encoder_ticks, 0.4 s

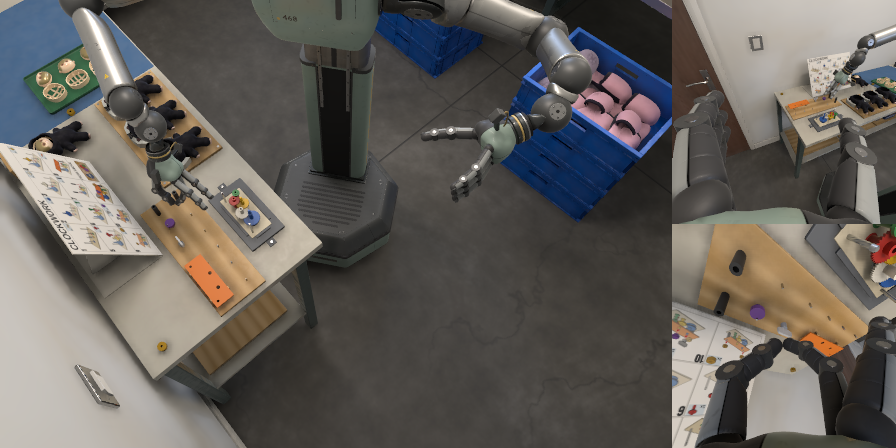R joints 50 73 -74 117 -50 -27 25, 485 -327 929, 37 12 -92, -9 99 9, 0, tips 0 -11 144, 23 94 136, 0 6 146, -23 93 137. L joints -30 59 57 121 -62 39 145, 438 344 1270, 52 -82 -25, -86 -51 -10, 126, tips 0 76 145, 23 -74 147, 0 -74 147, -23 -74 147. Torso joints 857. Base. Camera 1028 262 2175, -41 -10 -91, -21 98 -1
2613,2883,1206,3374,1484,1746,2333,0,0,-11,144,23,94,136,0,6,146,-23,93,137,1705,2717,2694,3425,1341,2488,3701,126,0,76,145,23,-74,147,0,-74,147,-23,-74,147,857,0,0,2048

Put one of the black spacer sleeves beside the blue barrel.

2567,2948,1201,3280,1581,1853,2195,27,0,-23,144,23,102,130,0,21,146,-23,103,129,1705,2718,2692,3425,1341,2488,3701,126,0,76,145,23,-74,147,0,-74,147,-23,-74,147,857,0,0,2048
